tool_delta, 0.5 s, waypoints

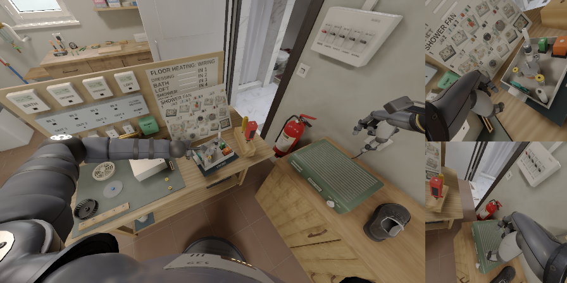R 454 329 283, 0 100 0, 28 0 96, 37, tips 15 11 124, 15 82 126, 6 44 74, -10 40 66, -22 39 60. L -128 628 434, -1 100 1, 5 2 -100, 14, tips 15 -26 125, 15 -68 125, 7 -43 74, -10 -41 66, -22 -39 59. Base. Head 8 50. Camera 717, 0 77 64, 100 0 0

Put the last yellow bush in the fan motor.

R500500500500500500499t500500500i500501500m500500500r500500500l500500500 L382601527499501500501t500500500i500500501m500500500r500500500l500500500
